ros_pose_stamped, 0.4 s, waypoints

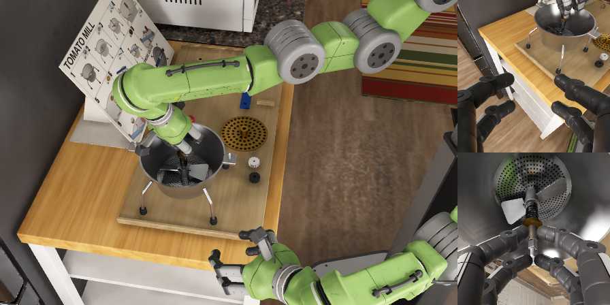R 584 -156 170, -30 -26 -92, 67 -75 -1, 8, tips 19 -12 146, 18 12 146, -18 8 145, -18 -9 144. L 535 168 222, 38 -72 -58, -88 -47 0, 44, tips 18 30 146, 18 -30 146, -18 -30 146, -18 30 146. Base. Camera 629 595 1003, -12 -64 -76, -98 19 0
right_pose: {position: {x: 0.5841, y: -0.1560, z: 0.1699}, orientation: {x: 0.915, y: 0.350, z: -0.190, w: 0.069}}
right_gripper: {position: 0.0082}
right_thumb: {thumb_x: 0.0188, thumb_y: -0.0122, thumb_z: 0.1463}
right_index: {index_x: 0.0184, index_y: 0.0121, index_z: 0.1461}
right_middle: {middle_x: -0.0184, middle_y: 0.0075, middle_z: 0.1447}
right_ring: {ring_x: -0.0184, ring_y: -0.0093, ring_z: 0.1443}
left_pose: {position: {x: 0.5347, y: 0.1679, z: 0.2216}, orientation: {x: 0.760, y: -0.459, z: 0.396, w: 0.236}}
left_gripper: {position: 0.0444}
left_thumb: {thumb_x: 0.0184, thumb_y: 0.0303, thumb_z: 0.1462}
left_index: {index_x: 0.0184, index_y: -0.0301, index_z: 0.1465}
left_middle: {middle_x: -0.0184, middle_y: -0.0301, middle_z: 0.1465}
left_ring: {ring_x: -0.0184, ring_y: 0.0301, ring_z: 0.1465}
base: {forward: 0.0000, left: 0.0000, turn_left: 0.000}

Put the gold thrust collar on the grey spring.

right_pose: {position: {x: 0.5849, y: -0.1563, z: 0.1700}, orientation: {x: 0.915, y: 0.350, z: -0.191, w: 0.069}}
right_gripper: {position: 0.0352}
right_thumb: {thumb_x: 0.0188, thumb_y: -0.0261, thumb_z: 0.1469}
right_index: {index_x: 0.0184, index_y: 0.0263, index_z: 0.1468}
right_middle: {middle_x: -0.0184, middle_y: 0.0261, middle_z: 0.1467}
right_ring: {ring_x: -0.0184, ring_y: -0.0261, ring_z: 0.1465}
left_pose: {position: {x: 0.5351, y: 0.1680, z: 0.2214}, orientation: {x: 0.760, y: -0.459, z: 0.395, w: 0.236}}
left_gripper: {position: 0.0445}
left_thumb: {thumb_x: 0.0184, thumb_y: 0.0309, thumb_z: 0.1459}
left_index: {index_x: 0.0184, index_y: -0.0302, index_z: 0.1470}
left_middle: {middle_x: -0.0184, middle_y: -0.0302, middle_z: 0.1470}
left_ring: {ring_x: -0.0184, ring_y: 0.0302, ring_z: 0.1470}
base: {forward: -0.0001, left: 0.0000, turn_left: 0.000}
